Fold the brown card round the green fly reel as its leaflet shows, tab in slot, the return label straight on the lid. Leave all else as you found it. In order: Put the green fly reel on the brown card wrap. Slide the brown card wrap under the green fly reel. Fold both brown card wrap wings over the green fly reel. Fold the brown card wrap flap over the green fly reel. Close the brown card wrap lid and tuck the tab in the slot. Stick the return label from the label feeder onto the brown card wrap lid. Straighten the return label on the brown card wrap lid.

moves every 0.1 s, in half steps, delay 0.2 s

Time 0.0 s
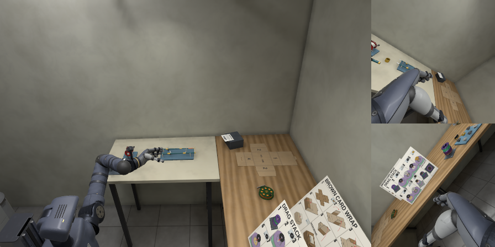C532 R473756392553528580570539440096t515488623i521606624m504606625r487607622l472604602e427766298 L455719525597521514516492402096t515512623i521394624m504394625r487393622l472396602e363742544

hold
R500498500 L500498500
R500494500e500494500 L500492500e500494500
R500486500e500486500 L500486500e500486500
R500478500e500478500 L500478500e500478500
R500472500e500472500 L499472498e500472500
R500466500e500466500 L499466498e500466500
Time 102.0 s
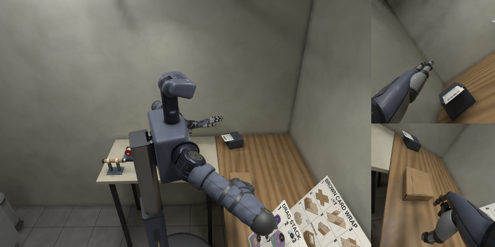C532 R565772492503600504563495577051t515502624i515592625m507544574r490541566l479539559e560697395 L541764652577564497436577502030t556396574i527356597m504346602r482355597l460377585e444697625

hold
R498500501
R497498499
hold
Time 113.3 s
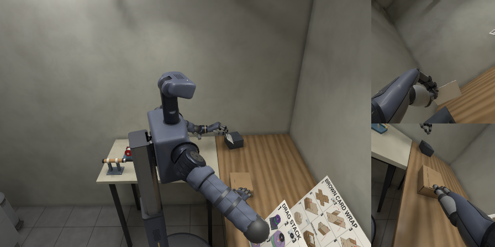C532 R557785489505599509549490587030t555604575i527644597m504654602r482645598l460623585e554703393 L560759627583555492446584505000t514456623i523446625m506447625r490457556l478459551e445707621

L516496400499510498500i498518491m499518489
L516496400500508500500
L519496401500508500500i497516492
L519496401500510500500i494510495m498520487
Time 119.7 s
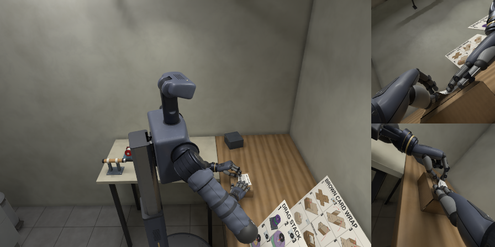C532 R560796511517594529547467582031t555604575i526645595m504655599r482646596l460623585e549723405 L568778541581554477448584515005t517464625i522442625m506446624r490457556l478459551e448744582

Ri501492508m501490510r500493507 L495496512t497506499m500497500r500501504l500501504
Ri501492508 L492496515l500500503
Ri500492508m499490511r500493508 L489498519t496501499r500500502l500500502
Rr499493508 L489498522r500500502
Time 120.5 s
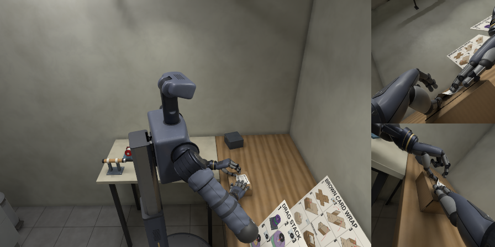C532 R559796512517594529545466583030t555604575i530643597m507654601r484645598l460623585e549723406 L565777545581554477448584514023t519474624i523436625m506436625r490460564l478461558e446742586

Ri495492508m495489512r497491508 L481498541t489499499
Ri495493507m494488512 L483498542t488500499
Rr497494506 L489498530t487500499
Ri496493507m495490510 L494500519t486500499
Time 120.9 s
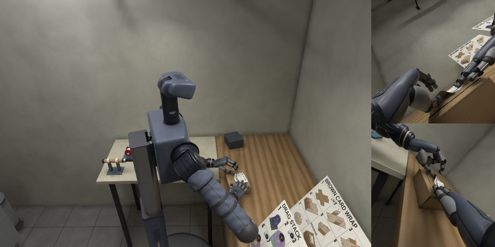C532 R559796512517594529545466583030t555604575i528643597m506654601r483644598l460623585e549723406 L562777550581554477448584514019t520471624i523436625m506436625r490460566l479460559e444739590

Rm496489510r496495505 Lt489501499
Lt497501500
Rr497495505 Lt501501500
Rm497489511 Lt503501500
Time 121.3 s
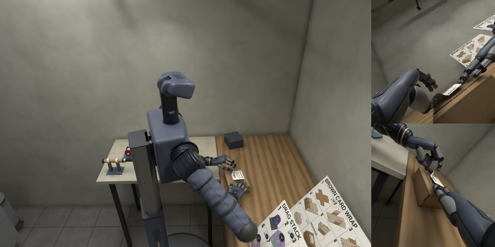C532 R559796512517594529545467583029t555604575i525643597m504654602r482644598l460623585e549723406 L560776554581554477448584515019t506470623i523436625m506436625r490460566l479460559e442737592

Ri499494506 Lt505500500
Rr497495504 Lt505500501
Ri500494506r497496504 L504502500t505500501
Rm497488512 L506502499t504500501
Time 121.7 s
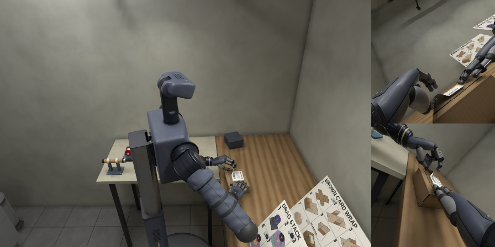C532 R559796512517594529545467583030t555604575i525643597m504654601r482644598l460623585e549723406 L560776554581554477448584515020t510471623i523436625m506436625r490460566l479460559e442737592

L506502499t503500500
Lt503499500
hold
Rr498496505
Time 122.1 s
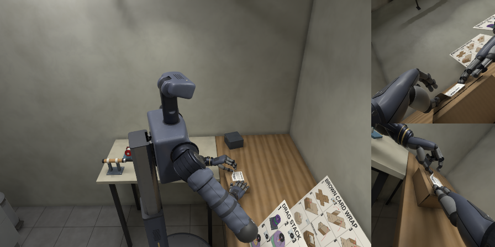C532 R559796512517594529545467583030t555604575i526643597m504654601r482645598l460623585e549723406 L561776554581554477448584515020t514471624i523436625m506436625r490460566l479460559e443737592

Ri500494506m497487512
hold
Rr498497503
R505516488i500494507r498496504
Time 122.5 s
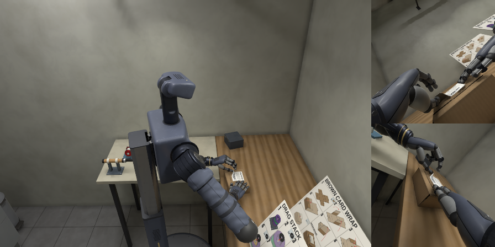C532 R559796512517594529545467583030t555604575i526643597m505654601r482645598l460623585e549723406 L561776554581554477448584515020t515471624i523436625m506436625r490460566l479460559e443737592

R505502488m496487513r499497503
R505486488i500495506r499497503
R504474491r499497502
R504470491492498506500i499496504m497490508r501501498 L502500499t499500500
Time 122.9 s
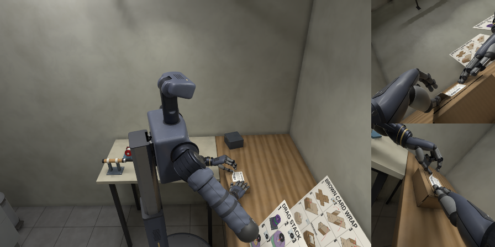C532 R559794511516595528546468583027t555604575i527641600m504651605r481643600l460623585e550722406 L561777554581554477448584515020t517471624i523436625m506436625r490460566l479460559e443737592

R506472486488486506500i500503496m499496503r501503496 L500500496500498500500t499501500
R509474482486474507500i500504495m500502498r501504497 L501500493500496500500
R511476478486470507500i500506494m503508493 L501500493498496501500
R510478475488474506500i500503496m503509491 L503500492500494500500t500501500
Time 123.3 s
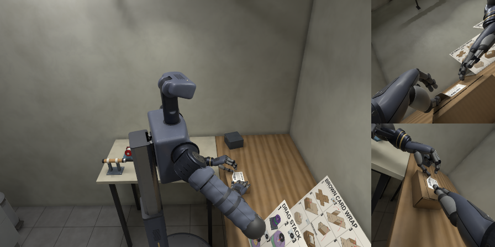C532 R560789509511597522541475588021t555604575i527639602m501641613r482644598l460623585e555715404 L561777553581554478448584514019t516470624i523436625m506436625r490460566l479460559e443737591

R502484474489486505500m502508492e534440505 L503500487500492500500
R497490477491496505500m501505495e519462502 L500500487500494500500
Ri500499500 L500500491
Ri500499500
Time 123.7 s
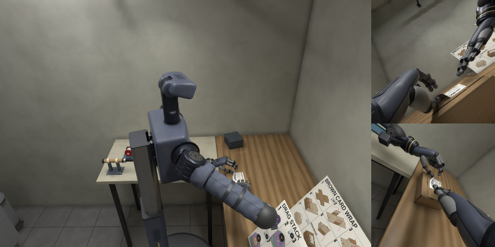C532 R561785503505599515529484595028t555604575i526641600m504652603r482645598l460623585e564701405 L562777551582554482447584512020t515471624i523436625m506436625r490460566l479460559e441739587

Ri500503496
hold
Ri501505494 Lt500500501
Lt500500501
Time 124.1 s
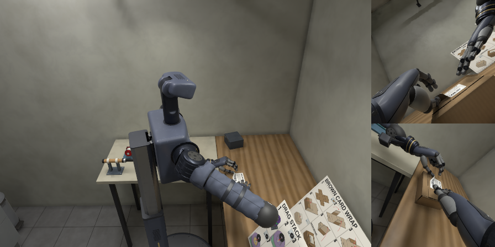C532 R561784502504599514529486595027t555604575i526639602m504653602r482645598l460623585e565699405 L562777550582554482447584511020t515471624i523436625m506436625r490460566l479460559e441740585

hold
hold
Ri500503496 L498500501
hold
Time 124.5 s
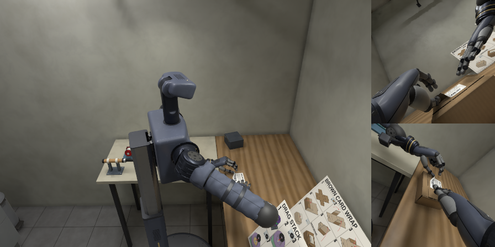C532 R561784502504599514529486595028t555604575i527641601m504653602r482645598l460623585e565699405 L562777551582554482447584511019t515470625i523436625m506436625r490460566l479460559e441740585

L498500501
Ri500499500 Lt499501499
Ri500503496
Lt499500499
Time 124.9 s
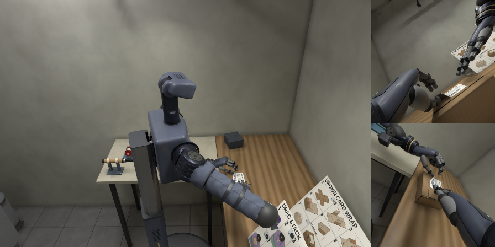C532 R561784502504599514529486595028t555604575i526640601m504653602r482645598l460623585e565699405 L561777551582554482447584512020t516471625i523436625m506436625r490460566l479460559e440740585

R505508527502500499500
R512516559505500497500
R510522576507500496500 Lt500499500
R501522578506500499500
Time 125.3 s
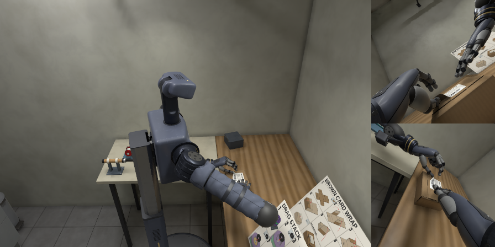C532 R562786506504599515529484595028t555604575i526641601m504653602r482645598l460623585e565700406 L561777550582554482447584512021t515472624i523436625m506436625r490460566l479460559e440740585

R496522554504500498500i500499500 Lt500499500
R498520523i501503496
R502524499e493514504
R504530487e489514497
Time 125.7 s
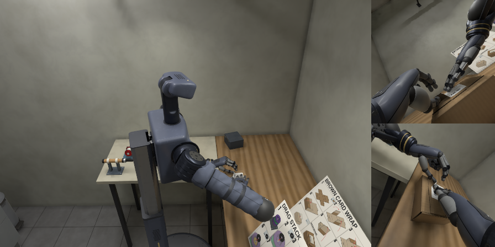C532 R562790520506598518528481594027t555604575i526639602m504653602r482645598l460623585e566709418 L561777551582554482447584511020t515471624i523436625m506436625r490460566l479460559e440740585

R504534482i500503496e487516491
R506538481r501497503
R504534482i499499500m499496505r500497503
Ri499496504m499496506r500497503
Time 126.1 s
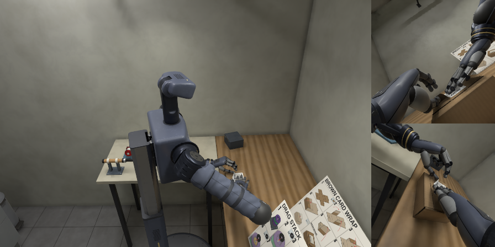C532 R563794519507598521527478594033t555604575i528646594m505658596r482648595l460623585e564712417 L561776551582554482447584512020t515471624i523436625m506436625r490460566l479460559e440740585

Ri498496504m498495507r500495505
Ri498495504m498492510r499495505
Rm498489512r499494507
R503520487i498494505m498489513r499493509 L501498502
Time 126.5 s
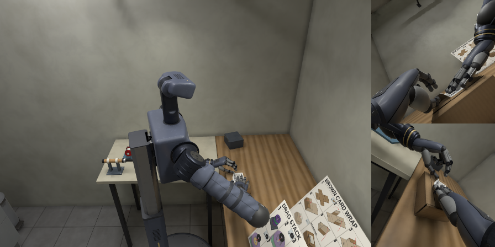C532 R563795519508597523526476593035t555604575i528648591m505659594r483649592l460623585e562714416 L561777551582554482447584511020t515471624i523436625m506436625r490460566l479460559e440740585

Ri499495505m498488515r499492510l499500500 L499496507
Ri499495506m497487515 L497494511
Ri499494506m497487515r499493508 L495492512
Ri499494507m497488514r499493508 L494490514
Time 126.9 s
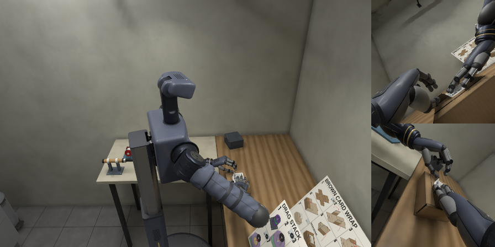C532 R563795518508597523526476593034t555604575i527647591m505659595r483648593l460623585e562714416 L561776552582554482447584511020t515471624i523436625m506436625r490460566l479460559e440739586

Ri499494507m497487514r499492509 L493490517
Ri499494508m497485516 L491488522
Rr499492509 L492486524
Ri500494508m497485516r499491510 L495490516
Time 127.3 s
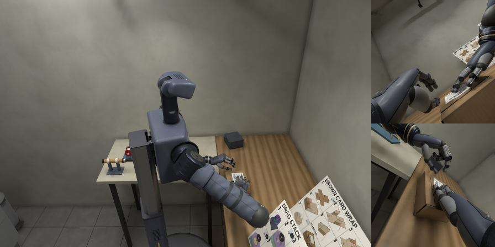C532 R564795519508597523526475593033t555604575i527645592m505658596r482647594l460623585e562714416 L559774555582554482447584511020t515471624i523436625m506436625r490460566l479460559e438737588

Ri500493508m497484516r499491510
Ri500493508m497484516r499490510
Ri500493508m497483516r499490510
Ri500493508m497484516
Ri500493509m497484516r499491510
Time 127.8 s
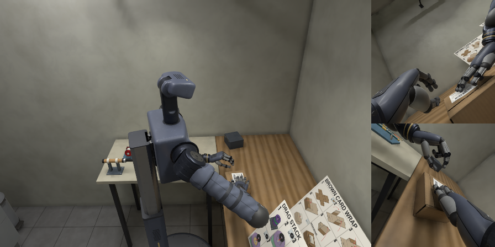C532 R564795519509597524526475593031t555604575i527644595m504656598r482646596l460623585e562714415 L557772558582554482447584511020t515471624i523436625m506436625r490460566l479460559e436735591

Rm497484516
Rm497483517
Rm498482517r500492508
Ri500494507m498481518r500491509 L504500500
hold
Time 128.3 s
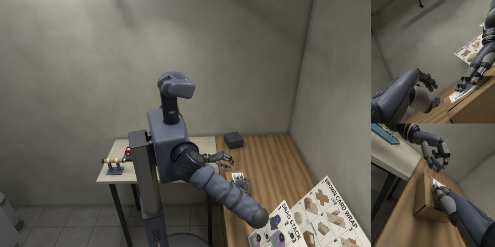C532 R564794519509597524526474593031t555604575i527644596m504655600r482645598l460623585e561714415 L557772558582554482447584511020t515471624i523436625m506436625r490460566l479460559e436735591

Rm498481518r500492508
Ri500493507m498480518
Rr500492508 L504502500
R501524488i500494506 L502498508t500507500i500493500m500493500
R496514493i500493507m498480518r500492507 L494484528t500516500i500484500m500484500
R493502499m498480518 L485474546t500523500i500478500m500477500
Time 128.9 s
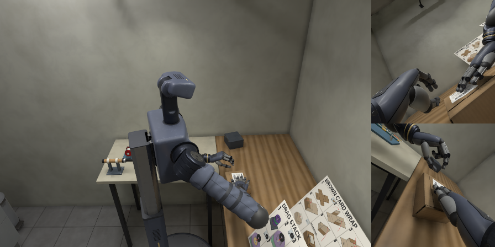C532 R564794519509597525526474593030t555604575i527643597m504654601r482644598l460623585e561715415 L558772558582554482447584511020t515471624i523436625m506436625r490460566l479460559e437735591

R493494504r500494505 L482470552t500525500i500475500m500475500
R492486506492502506500r500497503 L483470554t500524499i500478500m500475500
R492480506499500503500i500497502m500483513r501500501 L483468554t500518499i500485500m500482500e486454543
R488488515507500501500i500504496r500505496 L484472544e490460537
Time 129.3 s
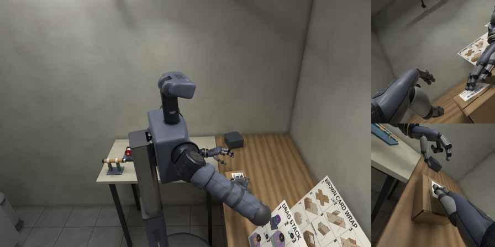C532 R563791520508597522528477593024t555604575i526638603m502648608r482638604l460623585e563712416 L554766568582554482447584512075t515498625i524407626m506407626r490460566l479460559e434729597

R474512538520502503500i500507493m502492505r500506494 L491486522t500504499i500496499e496478518
R468532548525502505500m502498501r500505495l501500500 Le499494503
R479538529m503501499
R494538505m503501500r500501499
